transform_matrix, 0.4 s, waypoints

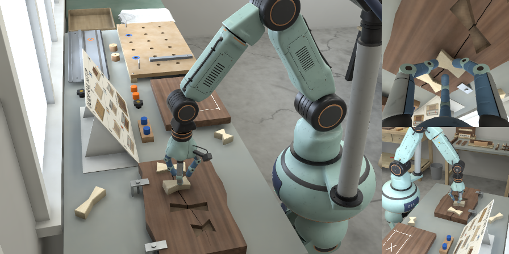R 380 156 86, -1 1 -100, 86 50 0, 33, tips 0 -24 146, 22 12 147, -21 12 146. Base. Camera 297 1058 916, 5 -81 -58, -100 -9 3
matrix: -0.505 0.863 -0.006 0.380 0.863 0.505 0.007 0.156 0.009 -0.001 -1.000 0.086; gripper: 0.033; thumb: 0.000 -0.024 0.146; index: 0.022 0.012 0.147; middle: -0.021 0.012 0.146
base: 0.000 0.000 0.000

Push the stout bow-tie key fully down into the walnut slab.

matrix: -0.497 0.868 -0.007 0.392 0.868 0.497 -0.005 0.164 -0.001 -0.008 -1.000 0.086; gripper: 0.020; thumb: 0.000 -0.018 0.146; index: 0.014 0.008 0.147; middle: -0.015 0.009 0.147
